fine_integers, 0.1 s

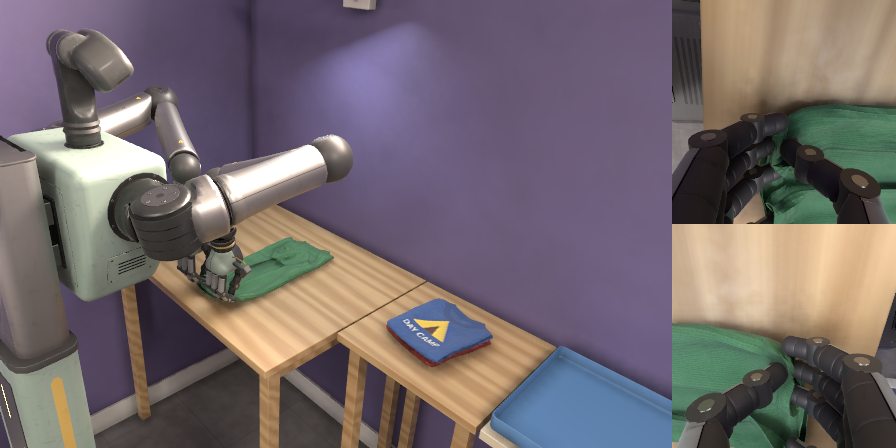R 338 -61 41, 13 5 -99, -99 -3 -13, 1, tips 0 -6 141, 23 8 144, 0 13 146, -23 7 144. L 338 58 41, 13 -4 -99, 99 1 13, 1, tips 0 6 142, 23 -6 144, 0 -13 147, -23 -5 144. Base. Camera -371 -962 788, 71 56 -43, 64 -76 6
33820,-6114,4112,-21627,21016,-932,118,0,-620,14149,2303,769,14438,0,1267,14594,-2303,681,14402,33788,5795,4107,21331,21452,967,58,0,573,14218,2303,-578,14400,0,-1255,14678,-2303,-517,14415,0,0,0

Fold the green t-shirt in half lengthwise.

34300,-6123,6150,-21610,21199,-681,0,0,-146,13930,2303,651,14389,0,595,14381,-2303,639,14384,34371,5806,6146,21362,21486,740,0,0,30,13979,2303,-492,14401,0,-428,14361,-2303,-430,14411,-15,-11,-2
